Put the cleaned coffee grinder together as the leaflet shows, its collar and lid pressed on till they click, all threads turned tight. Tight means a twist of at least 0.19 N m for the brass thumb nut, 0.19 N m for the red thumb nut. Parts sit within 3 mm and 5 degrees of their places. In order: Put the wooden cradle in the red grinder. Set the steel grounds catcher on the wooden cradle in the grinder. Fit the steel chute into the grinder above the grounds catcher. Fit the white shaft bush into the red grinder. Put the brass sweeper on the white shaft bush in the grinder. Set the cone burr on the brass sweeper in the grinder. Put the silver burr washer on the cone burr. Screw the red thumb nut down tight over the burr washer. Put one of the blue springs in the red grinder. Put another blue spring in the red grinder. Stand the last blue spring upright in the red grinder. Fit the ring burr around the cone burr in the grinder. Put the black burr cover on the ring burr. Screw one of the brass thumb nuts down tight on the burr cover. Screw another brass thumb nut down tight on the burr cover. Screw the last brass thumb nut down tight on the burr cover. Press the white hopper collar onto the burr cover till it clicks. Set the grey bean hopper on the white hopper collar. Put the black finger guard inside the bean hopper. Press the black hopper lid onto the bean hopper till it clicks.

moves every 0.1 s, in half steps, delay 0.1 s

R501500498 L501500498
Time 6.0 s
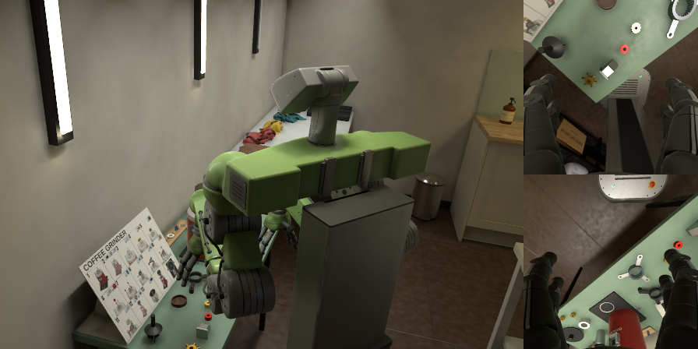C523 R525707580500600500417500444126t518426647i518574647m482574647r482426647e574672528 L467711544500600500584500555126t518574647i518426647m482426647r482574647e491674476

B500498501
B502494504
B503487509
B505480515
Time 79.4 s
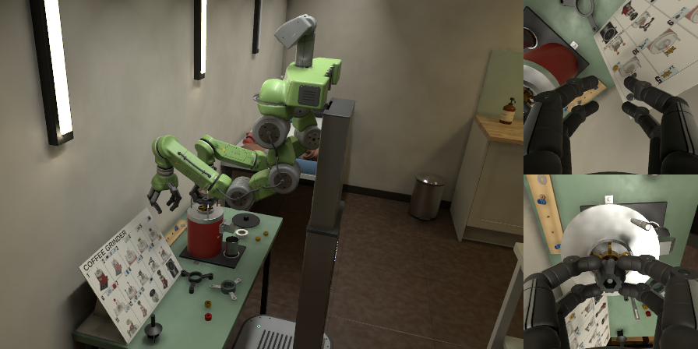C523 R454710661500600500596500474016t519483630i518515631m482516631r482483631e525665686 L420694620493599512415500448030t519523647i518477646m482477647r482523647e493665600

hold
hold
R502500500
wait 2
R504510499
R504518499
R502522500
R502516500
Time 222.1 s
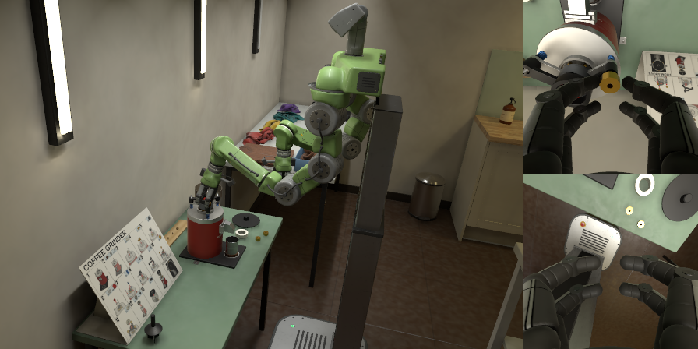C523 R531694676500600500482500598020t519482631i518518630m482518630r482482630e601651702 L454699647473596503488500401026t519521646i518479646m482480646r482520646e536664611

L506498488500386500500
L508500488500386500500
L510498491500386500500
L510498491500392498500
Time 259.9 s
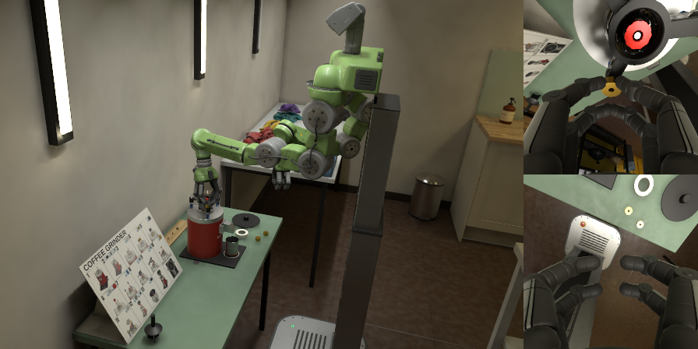C523 R531694677500600499482501598020t519482631i518518630m482518630r482482630e601651703 L459700645515596478581501559009t520512644i518487645m482496642r482505641e518633621

Lt500491496i500514494m500511494r500489494
Lt500501500i500499500m500500501r500500501
Lt499501500i500499500m500499500r500501500
Lt499502500i500499500m500499500r500501500
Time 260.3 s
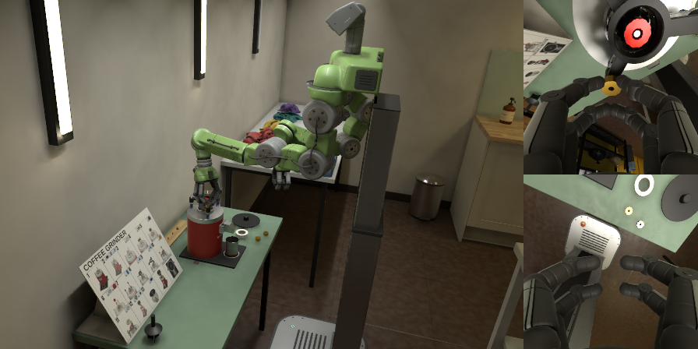C523 R531694676500600499482501598020t519482631i518518630m482518630r482482630e601651703 L460700645515596478581501559014t521514644i518484646m482494643r482506643e519633621

Li500501499m500499499r500501499
Lt499499499m500499499r500501499
hold
Lr500501500
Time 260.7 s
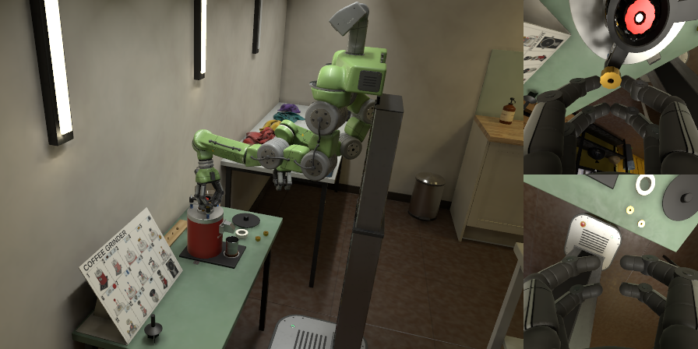C523 R532693675500600500482500598020t519482631i518518630m482518630r482482630e601651702 L462700643516596478580500559020t520518645i518481646m482492642r482508642e519634620

L498500500500496500500
L502498500500486500500t500497498i500503499
L507498503500450500500
L507498505500414500500
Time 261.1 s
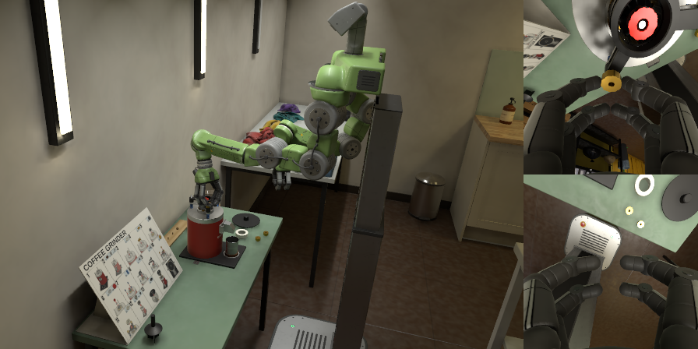C523 R531693676500600499482501598020t519482631i518518630m482518630r482482630e601651702 L461700643518596479576500565020t519518644i518482645m482492642r482508642e518634620

L506498509500396500500t501496499
L504498509500392500500i500504499
L502498510500392500500
L502498510500390500500t500495498
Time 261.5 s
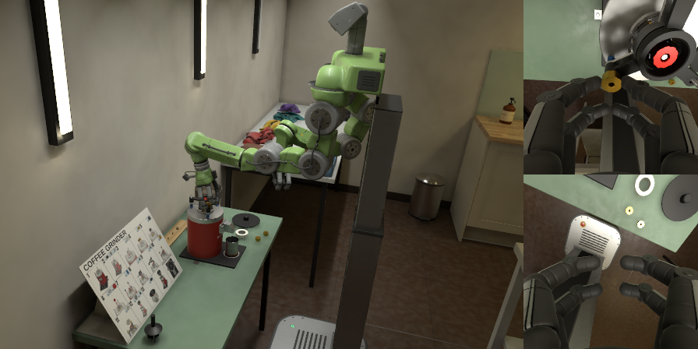C523 R531693676500600500482500598020t519482631i518518630m482518630r482482630e601651702 L462700646527596496512500599020t520518644i518482645m482492642r482508642e516638618

L500500508500390500500
L500500508500398500500t500494498i500504499
L501500504500430500500
L502498502500466500500t498503502i500499501m500493505r500507505
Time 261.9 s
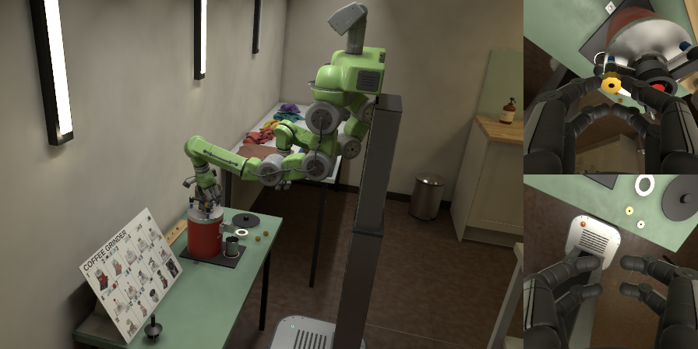C523 R531693676500600500482500598020t519482631i518518630m482518630r482482630e601651702 L462700649522596515442500581020t520518644i518482645m482492642r482508642e519647613

Lt498499501i500505499m500498503r500502503
Lt499492498i500513495m500507498r500493498
Lt500486495i500521491m500518491r500482491
Li500519492
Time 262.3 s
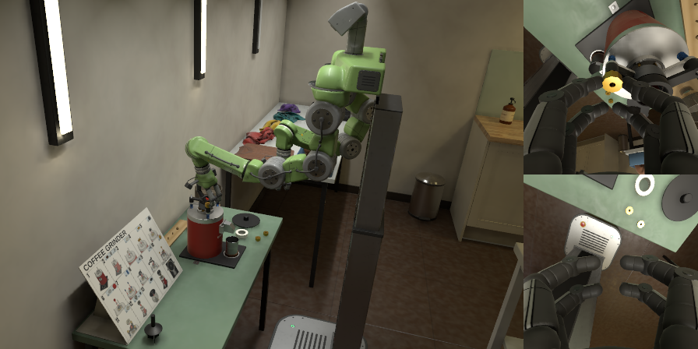C523 R531693676500600500482500598020t519482631i518518630m482518630r482482630e601651702 L462700649521596517435500576019t518519646i518484645m482493643r482508643e521649613

Lt500485495i500520492m500513494r500487494
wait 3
L503500495500538500500t500482492i500526488m500518491r500482491
L506500490500570500500t500470484i500540474m500532478r500468478
L505500493500558500500t500464478i500548464m500539468r500461468
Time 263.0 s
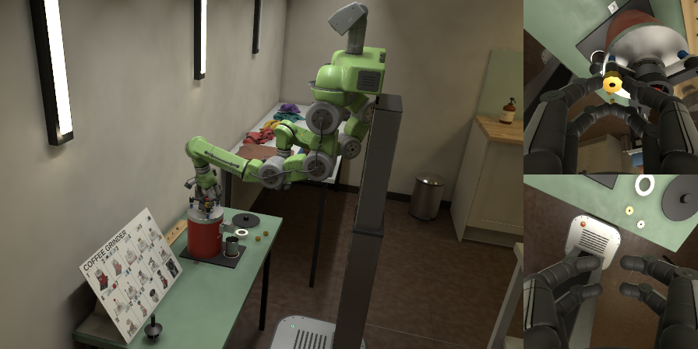C523 R531693676500600500482500598020t519482631i518518630m482518630r482482630e601651702 L462700649523596515443500582017t519518646i518485645m482495643r482506643e520648613

Lt499464477i500548463m500539467r500461467
Lt498463477i500549462m500539467r500460467
hold
Lt498472485i500541474m500532477r500468477
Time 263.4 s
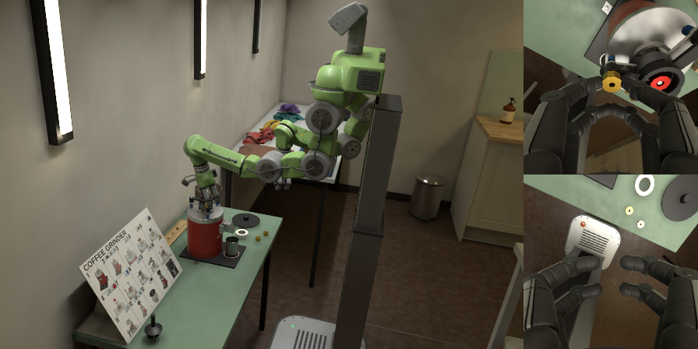C523 R531693676500600500482500598020t519482631i518518630m482518630r482482630e601651702 L462700648526596509465500594016t520517645i518485645m482496642r482505642e518644614

Lt500490496i500516494m500512494r500488494
R498500502502504500500 L503496497t500501500i500500501m500501500r500500501
R479502517500520502500 L503476497t500501500i500499500m500499500r500501500
R455504535501538504500 L504458501500500500500i500500499m500501499r500499499
R433506558501560504500 L523462511500486500500t500498499i500500499m500501499r500499499
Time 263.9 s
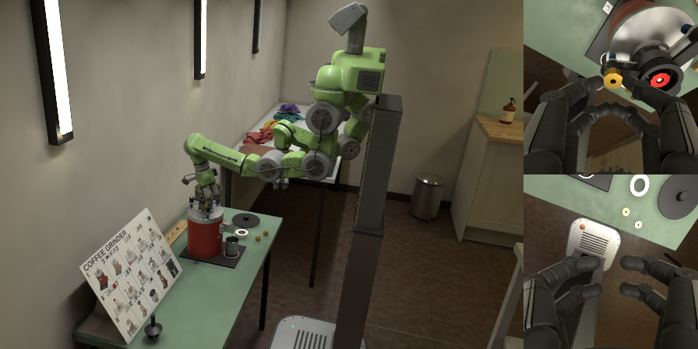C523 R528694678499600500491500600020t519482631i518518630m482518630r482482630e600651701 L462697648526596509465500594020t520519646i518484646m482494643r482507644e518643614

R420506574501576504500 L548486524500468500500t499506500i500494500m500489501r500511501
R418504582501584504500 L572520537500444500500t499507501i500492501m500485502r500515502
R423502583503586503500 L584548544500426500500t499505501m500485503r500514503
R427500584502586502500 L584564546500416498500t499501501m500490502r500509502
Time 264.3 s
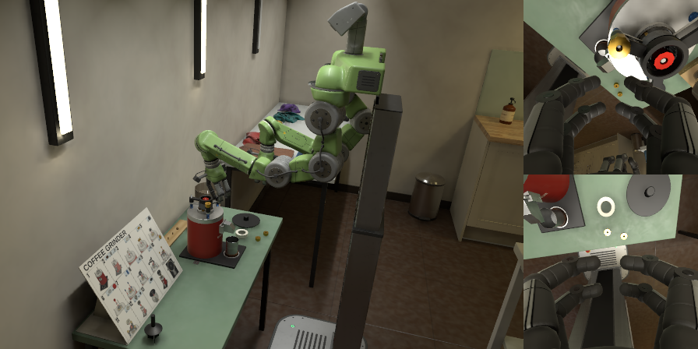C523 R512695694498600500544500590020t519482631i518518630m482518630r482482630e589655696 L473697653521596516439500580030t519524646i518478646m482483645r482517645e526647613

R431500583502584502500 L576570546502412498500r500505501
R437500592502584500500 L564572547502410498500
R447498602500584500500 L558574546502410500500i500499500
R460492612498582500500e442486532 L550574548502412500500
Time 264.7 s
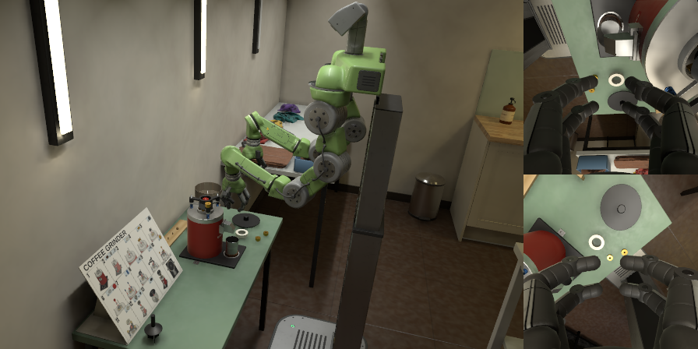C523 R498696712500600502587499549020t519482631i518518630m482518630r482482630e572656697 L487712664508596525404500529032t518524646i518476646m482477646r482524646e544664608

R474488611498574500500e449478536 L548576551502412500500e531522485
R485488596500560500500 L546576551500410500500e533512482
R492490572500544502500 L544578549500410502500e522510487
R496494538500524502500 L542580548502410502500
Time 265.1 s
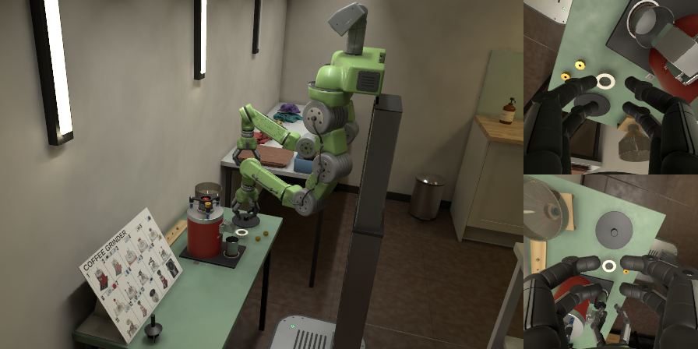C523 R492694734501600500600499502020t519482631i518518630m482518630r482482630e561653704 L496728674491597524406500466033t518524646i518476646m482476646r482524646e554669603

L540580548502410502500
L540580548502412502500
R502500498 L537580547502416502500
L531568538502428502500
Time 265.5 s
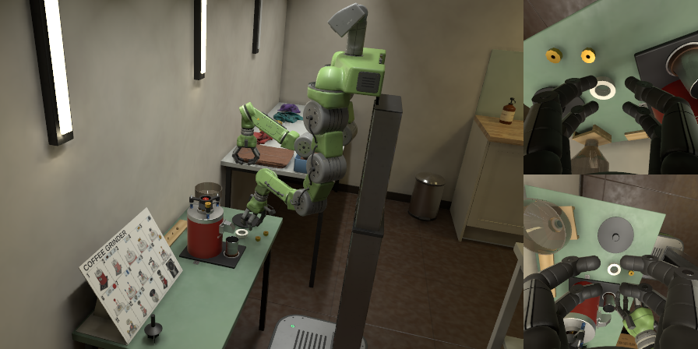C523 R492693737500600500600500496020t519482631i518518630m482518630r482482630e559653706 L504745684478596515444500417033t518524646i518475646m482476646r482524646e554672606

L525550529500444500500
L514526515500468500500
L505508505
L502500498
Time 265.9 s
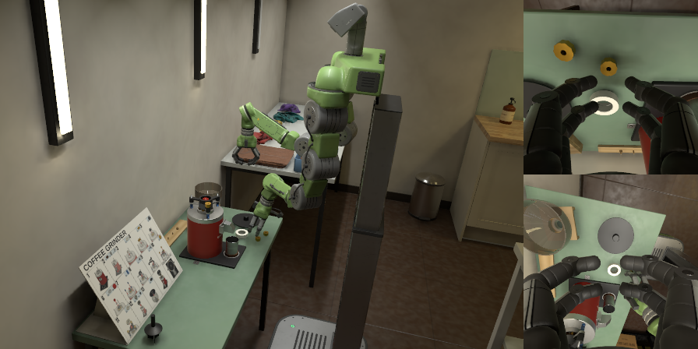C523 R492694737500600500600500496020t519482631i518518630m482518630r482482630e559653706 L508754689473596506475500403033t518524646i518475646m482476646r482524646e551672616

hold
hold
hold
R503498497
L500500500
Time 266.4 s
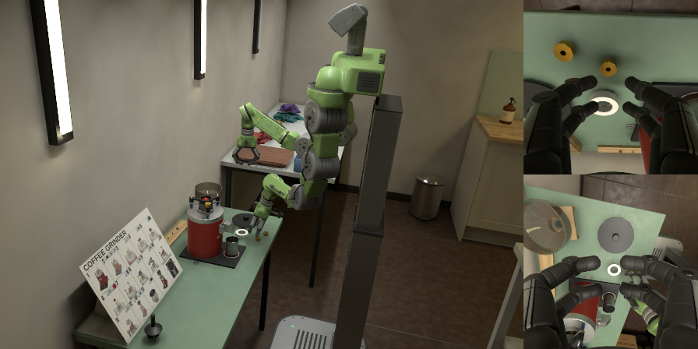C523 R492693737500600500600500496020t519482631i518518630m482518630r482482630e559653706 L508754689473596507475500403033t518524646i518475646m482476646r482524646e551672616

hold
hold
hold
R502500498 L502518502
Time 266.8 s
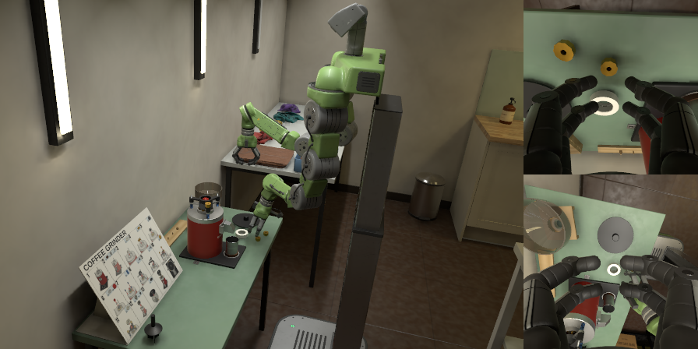C523 R492693736500600500600500496020t519482631i518518630m482518630r482482630e559653706 L508754689473596507474500403033t518524646i518475646m482476646r482524646e551672616

L501536504500498500500t500498500i500502500m500501500r500498500
L501542504t500496499i500505499m500505499r500495499
L500536502t500499500i500502500m500501500r500499500
R502498498 L502522498t500495499i500507499m500507499r500493499
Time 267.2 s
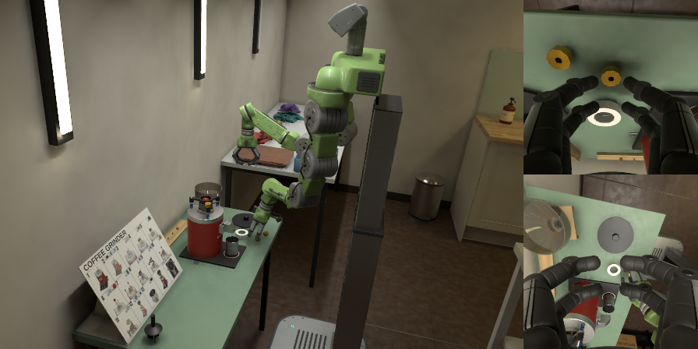C523 R492694736500600500600500496020t519482631i518518630m482518630r482482630e559653706 L508761690473596506475500403028t518522646i518478646m482479646r482522646e550672619

Lt500501501i500499501m500498501r500501501
Lm500498501
Lt500499501i500499501m500500501r500500501
Lt500495500m500504500r500496500
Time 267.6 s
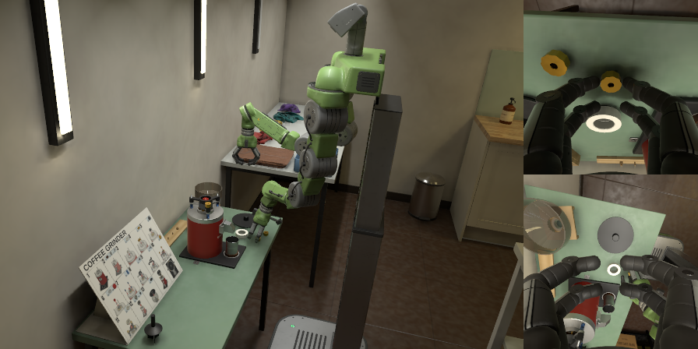C523 R492694736500600500600500496020t519482631i518518630m482518630r482482630e559653706 L508763690473596507475500403027t518522647i518479647m482478646r482521647e550672620

Li500501500r500495500
Lt500495500m500505500r500495500
Lt500495498i500509497m500507498r500493498
Lt500490495i500518493m500514494r500486493
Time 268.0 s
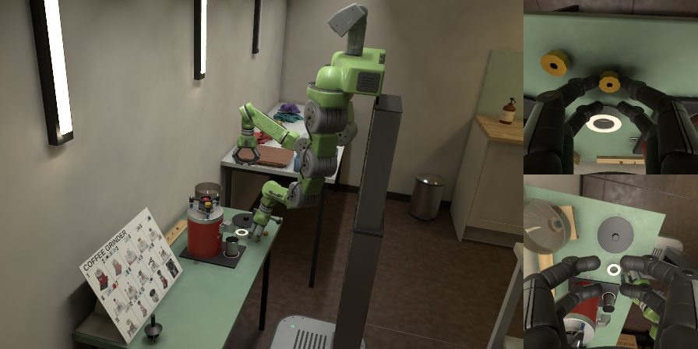C523 R492694736500600500600500496020t519482631i518518630m482518630r482482630e559653706 L508763690473596507475500403022t518517647i518479647m482484646r482516647e550672620

Lt500485493i500526489m500519490r500480490
Li500523491m500515493r500485493
Lt500484494i500523491
Lm500510496r500490496
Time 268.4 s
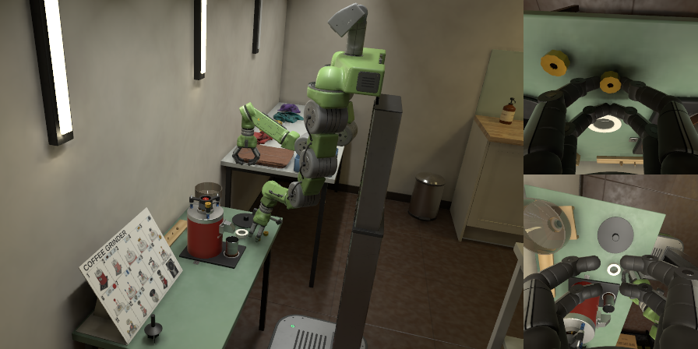C523 R492694736500600500600500496020t519482631i518518630m482518630r482482630e559653706 L508763690473596507475500403018t518516646i518482646m482494642r482505642e550672620

hold
L502494500i500524490
L502474500
L500448498
L493428497502492500500t500485494i500523491r500491496
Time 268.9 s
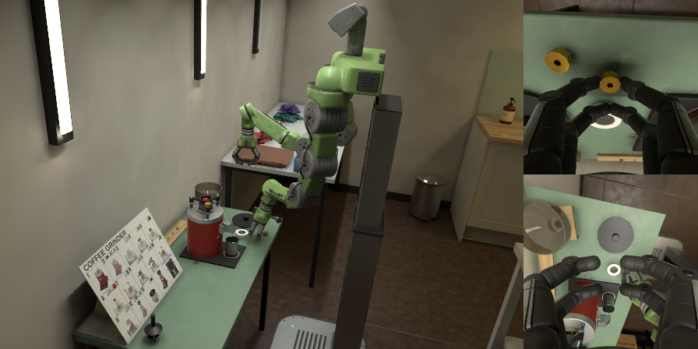C523 R492694736500600500600500496020t519482631i518518630m482518630r482482630e559653706 L508759690473596507475500403018t518516646i518482646m482494642r482505642e550672619

L484418493500480500500
L463406492500458500500
L444396490498440500500t500486494i500522491m500509496r500492496
L434390488498430498500i500521491m500508496
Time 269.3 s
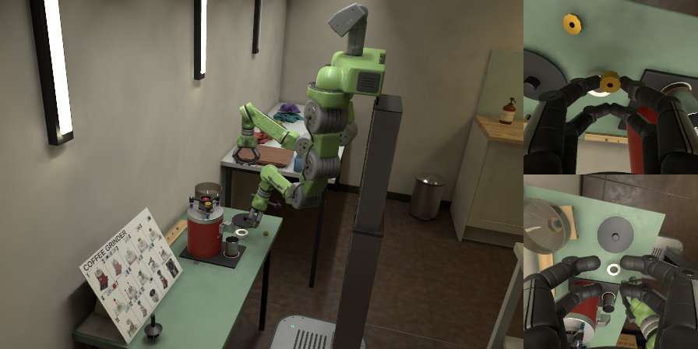C523 R492693736500600500600500496020t519482631i518518630m482518630r482482630e559653706 L503742689473596502495501400018t519516646i518482646m482494642r482505642e551671617

L432388489498426498500t500487494i500520492m500507497r500493497
L430388489498426500500
L429390487498428500500
L427392484498426500500
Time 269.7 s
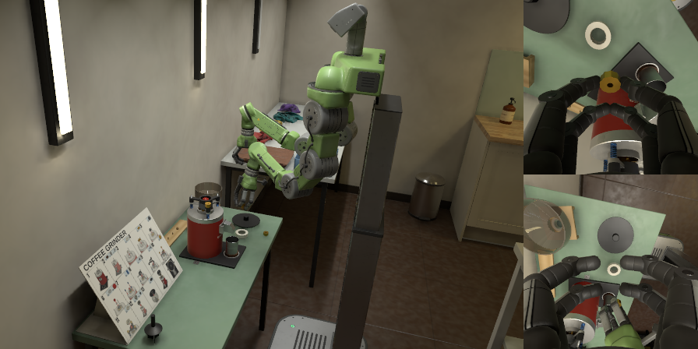C523 R492694737500600500600500496020t519482631i518518630m482518630r482482630e559653706 L488719686476596489545501411018t519516646i518482646m482494642r482505642e543665625

L422396481498424500500t500485494i500522491m500510496r500491496
L410408473498426500500i500523490m500510495r500490495
L399424463498426500500
L392444451498428500500
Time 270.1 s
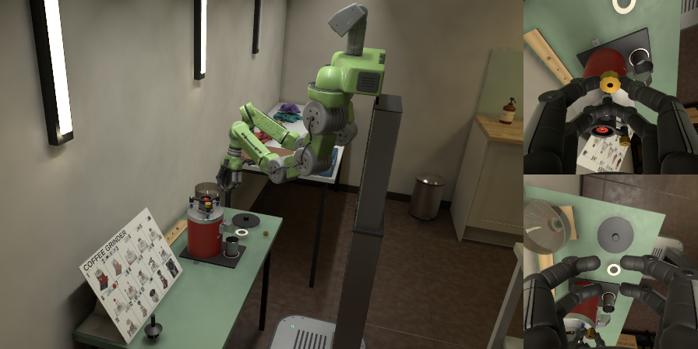C523 R492694736500600500600500496020t519482631i518518630m482518630r482482630e559653706 L471699682485596478584500445018t519516646i518482646m482494642r482505642e530655635

L390460441498432500500i500522491r500491496
L392478432500436500500m500509496
L398490431500442502500
L421506440500454502500
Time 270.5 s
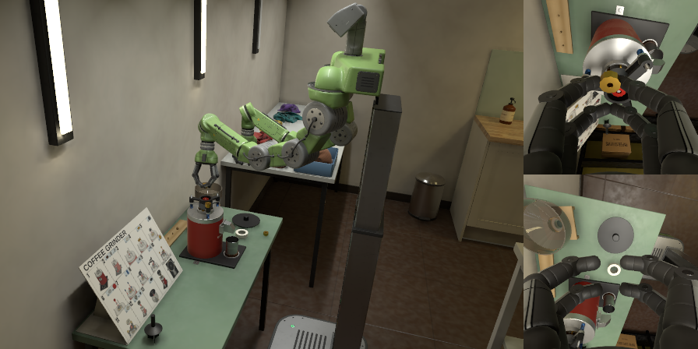C523 R492694736500600500600500496020t519482631i518518630m482518630r482482630e559653706 L449693670498596472600499491018t519516646i518482646m482494642r482505642e512644639

L449516456500470502500t499486494i501521491m500508496r500492496
L476514477500486502500
Lt500487495i501520492
Lt500489496i501518494m500505498r500495498
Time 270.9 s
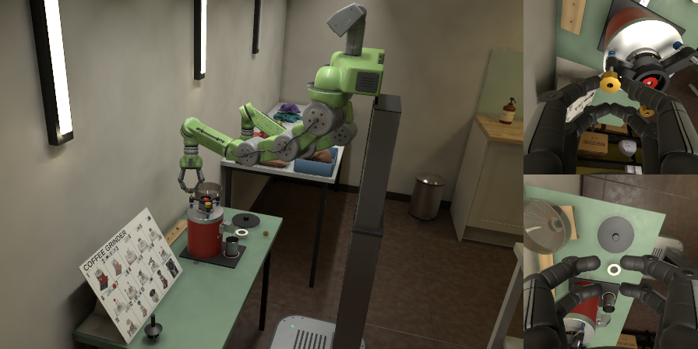C523 R492694736500600500600500496020t519482631i518518630m482518630r482482630e559653706 L439695662503596472599499510018t518516646i518482646m482494643r482505642e501639637

Lt500493497i501511496m500499500r500501500
Lt500494498i501509497m500497501r500503501
Li501509497
Li501510496m500499500r500501500
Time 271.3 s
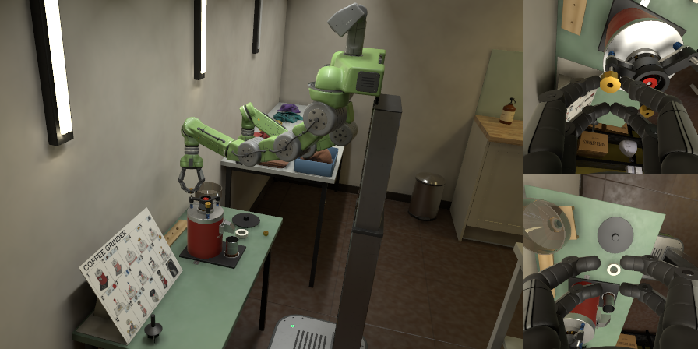C523 R492694736500600500600500496020t519482631i518518630m482518630r482482630e559653706 L439695663503596472600500510019t518517646i518481647m482492643r482507643e502639637

L503498497t500492497i501511496m500501500
Lr500499500
Li501511497
Li501511497
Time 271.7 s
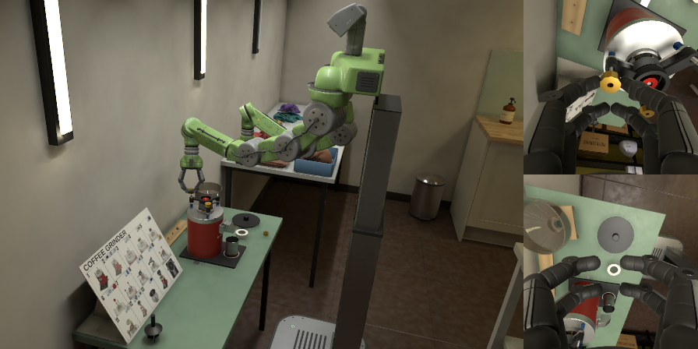C523 R492694736500600500600500496020t519482631i518518630m482518630r482482630e559653706 L439696662503596472600500510019t519517646i518481646m482492643r482508643e502640636

hold
hold
L503500495
L503504495
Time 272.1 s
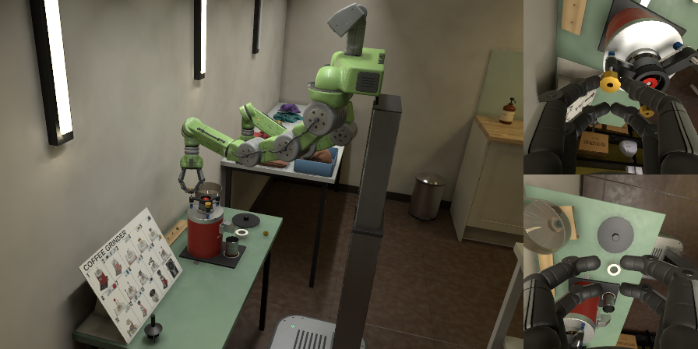C523 R492694736500600500600500496020t519482631i518518630m482518630r482482630e559653706 L439696662503596472600500510019t519517646i518481647m482492643r482507643e502640637

L503510495
L503514497
L503516497
L502512498
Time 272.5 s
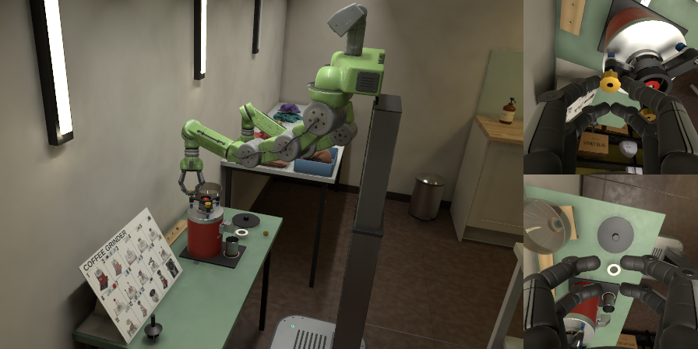C523 R492694736500600500600500496020t519482631i518518630m482518630r482482630e559653706 L439698662503596472600500510019t519517646i518481647m482492643r482507643e502641636

hold
hold
Lt500491497i501512496m500502499r500498499
Li501512496
L499500496500526500500i501512496
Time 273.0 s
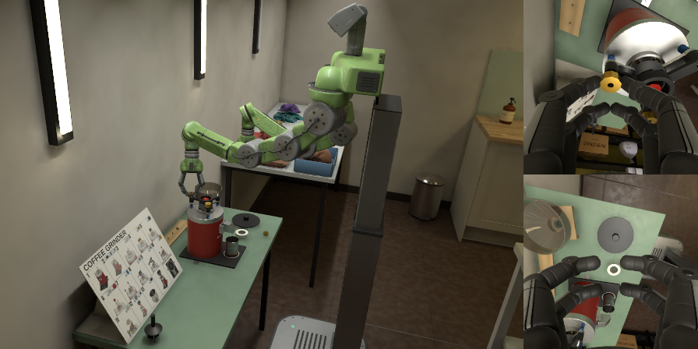C523 R492694736500600500600500496020t519482631i518518630m482518630r482482630e559653706 L439699662503596473600500510019t518517646i518482647m482492643r482507643e502641636

L493500497502574500500i501512496
L490500500502610502500t500490496i501512495m500502499r500498499
L490500502500624502500t500489495i501514494m500504498r500496498
L491500504498626502500t500488495i501516493m500506497r500494497
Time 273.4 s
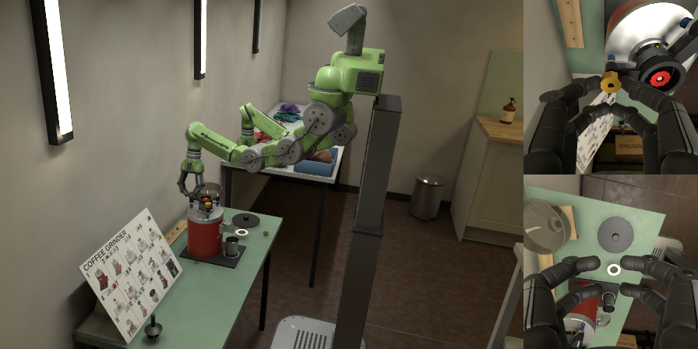C523 R492694736500600500600500496020t519482631i518518630m482518630r482482630e559653706 L437700662491596475594500466019t519517646i518482647m482493643r482507643e507646634

L492500508500626500500t500486495i501520492m500509496r500492496
L496500509500626500500t500485494i501523490m500511495r500489495
L498500511500624502500i501523490
L502498510500624502500i501523490
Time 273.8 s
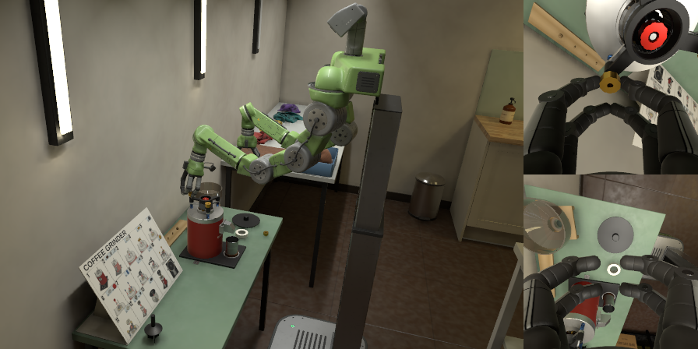C523 R492694736500600500600500496020t519482631i518518630m482518630r482482630e559653706 L435700665475596492531500405018t519516646i518482646m482494642r482506642e514653628

L505498511500624500500i501523490m500509495r500491495
L509500510500624500500t499486494i501522491m500509496r500491496
L512498508502626500500
L513498505502626500500i501521491m500508496r500492496
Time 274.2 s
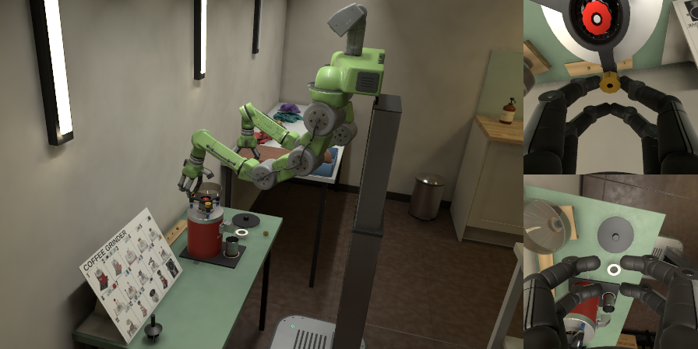C523 R492694736500600500600500496020t519482631i518518630m482518630r482482630e559653706 L435700668477596514446500416018t519515646i518482646m482494642r482505642e516655622

L515498503500624500500
L516498500500624500500t500487494i501521491
L516498498500624500500t500487495i501520492
L515498494500624500500
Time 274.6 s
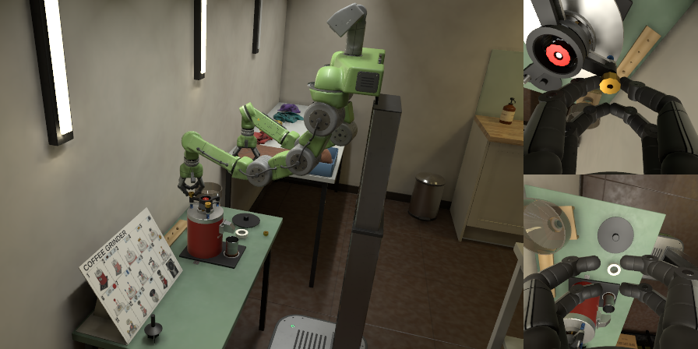C523 R492694736500600500600500496020t519482631i518518630m482518630r482482630e559653706 L438700670497596527400500490018t518516646i518482646m482494642r482505642e510651621

L516498490500624500500t501485494i501522491m500509496r500491496
L514498489500626500500
L511498487500624500500t500485494i501520492e452422531
L509498484500624500500
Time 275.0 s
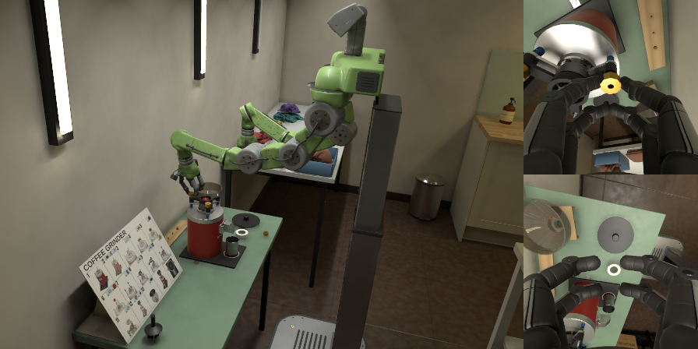C523 R492694736500600500600500496020t519482631i518518630m482518630r482482630e559653706 L441700669519596519430500572018t519516646i518483646m482494642r482505642e500639625

L506498482500624500500t500487495i501518493m500507497r500493497
L504498483500626502500i501518493e478454538
L500498482500626502500i501517493m500506497r500494497e492476535
L498498484498624502500t500487495i501516494e503488530
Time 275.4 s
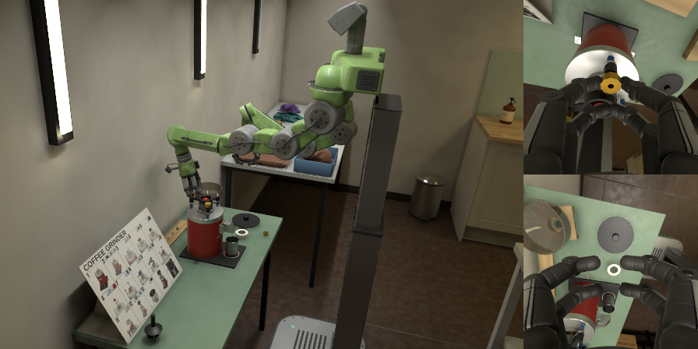C523 R492694737500600500600500496020t519482631i518518630m482518630r482482630e559653706 L443700666527596497512500599018t518517646i518483646m482494643r482506643e493626632

L495498485498624502500t500488495i501516494m500505497r500495497e516504523
L495500487500600500500t500494498i500508498m500503499r500497499e520510514
L498500490500556500500t500499500i500501500m500501500r500500501
L501498494t500501500i500499500m500499500r500501500
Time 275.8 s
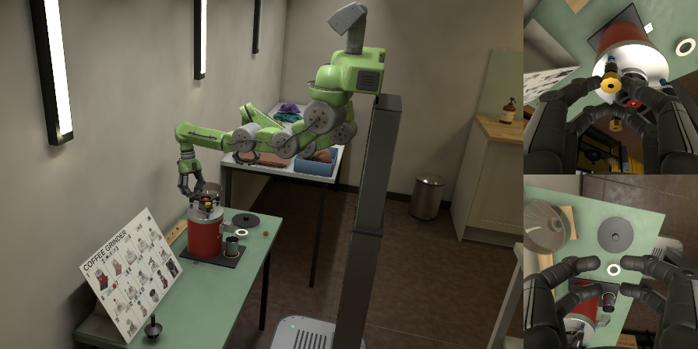C523 R492694736500600500600500496020t519482631i518518630m482518630r482482630e559653706 L441700663515596478582500557018t519517647i518483646m482493642r482506642e496626637

L501496496500498500500t500501500i500499500m500499500r500501500
L504496499500468500500t500502500i500498500m500498500r500502500
L509496502500424500500t500502500i500497500m500497500r500503500
L510496506500390500500t500502499
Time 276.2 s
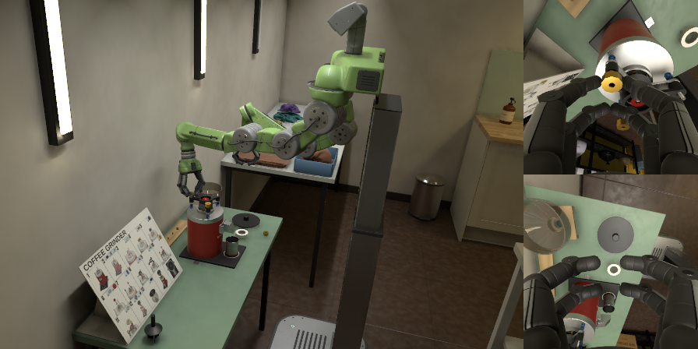C523 R492694736500600500600500496020t519482631i518518630m482518630r482482630e559653706 L441700663516596478582500557023t519520647i518481647m482492643r482508643e496626637

L509496510500378500500i500500499
L507498511500378500500
L507500511502378500500t500499500m500494502r500507502
L502498510502378500500i500499501m500492503r500509503
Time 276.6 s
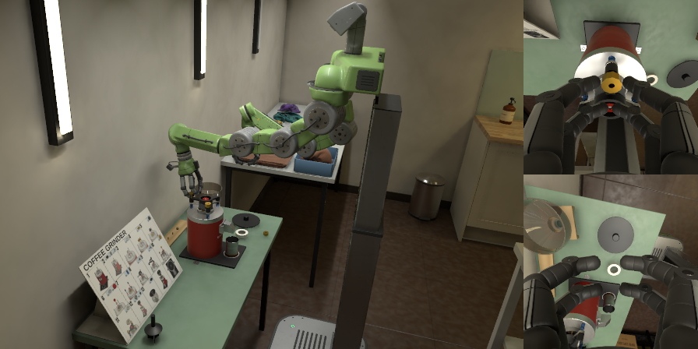C523 R492694736500600500600500496020t519482631i518518630m482518630r482482630e559653706 L442699666527596496514501599026t519522646i518480646m482489643r482510643e494630632

L500498508500378498500i500499501m500492503r500509503
L497498507500378498500
L494500508500378500500m500497501
L491500504500376500500
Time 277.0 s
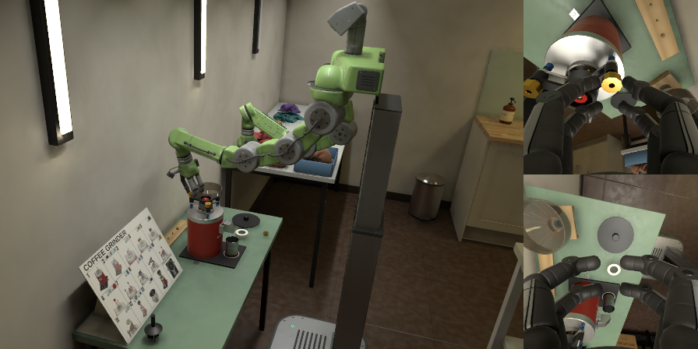C523 R492694736500600500600500496020t519482631i518518630m482518630r482482630e560653706 L442699669520596518433500574026t519521646i518479647m482482646r482519646e499642625

L490498502500378500500r500501500
L490498500502378500500m500499500
L489500498502378500500m500499500r500501500
L491500496500378498500
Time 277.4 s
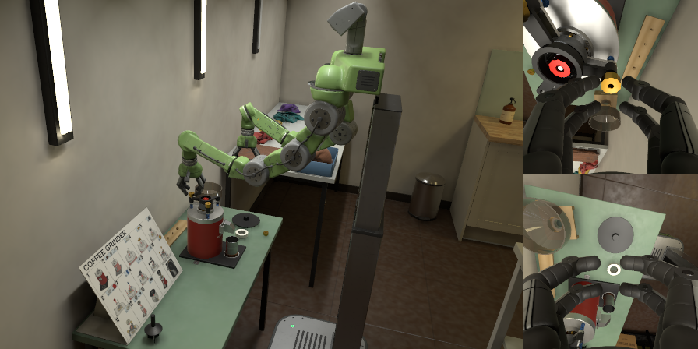C523 R492694736500600500600500496020t519482631i518518630m482518630r482482630e559653706 L438699670498596527400500495026t519521646i518479647m482480646r482520646e509653621

L490500492500378498500
L491500490500376500500
L495500489500376500500
L497498488500378500500
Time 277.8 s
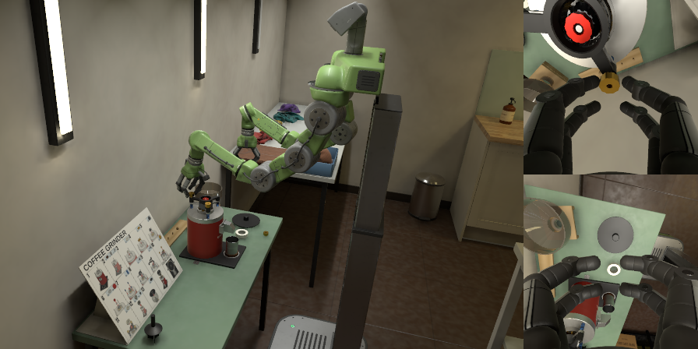C523 R492694736500600500600500496020t519482631i518518630m482518630r482482630e559653706 L435699668478596516440500420026t519521646i518479647m482479647r482521646e515657622

L499498486500378500500
L503498485498378500500
L507500484498376500500
L509498488500378500500
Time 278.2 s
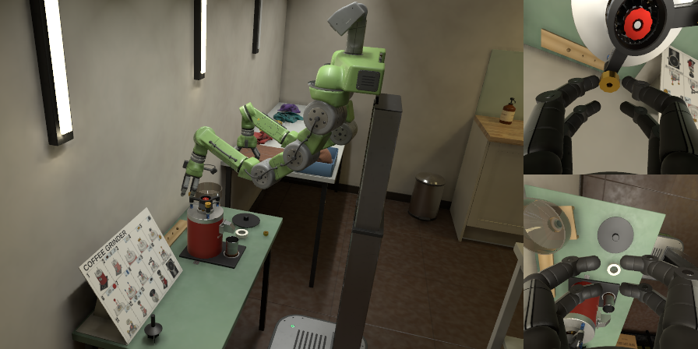C523 R492694736500600500600500496020t519482631i518518630m482518630r482482630e559653706 L435699665474596494524500403026t519521646i518479647m482479647r482521646e515655627

L510498490500378500500
L512498491500378500500
L515498493500378500500
L513496495500402500500
